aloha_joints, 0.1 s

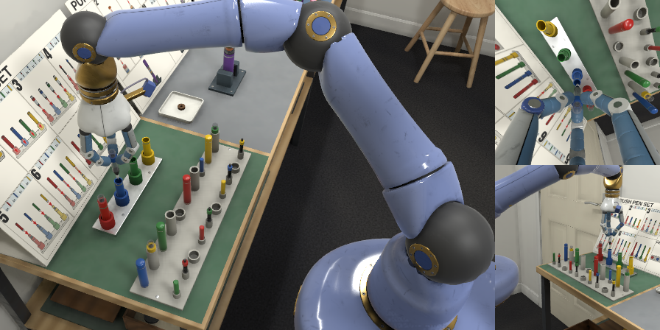R joints -142 -59 -115 71 -52 80 -98, 623 -63 152, 0 0 -100, -50 86 0, 11, tips 0 -14 146, 11 6 146, -12 6 146. Torso joints 532. Base. Camera 257 420 801, 15 -64 -75, -95 -31 7
[-2.473, -1.021, -2.003, 1.233, -0.907, 1.403, -1.714, 0.08, 0.000, -0.014, 0.146, 0.011, 0.006, 0.146, -0.012, 0.006, 0.146, 0.532, 0.000, 0.000, 0.000]

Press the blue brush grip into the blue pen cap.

[-2.467, -1.031, -2.008, 1.254, -0.916, 1.381, -1.705, 0.00, 0.000, -0.005, 0.142, 0.001, -0.001, 0.140, 0.000, 0.001, 0.140, 0.532, 0.000, 0.000, 0.000]
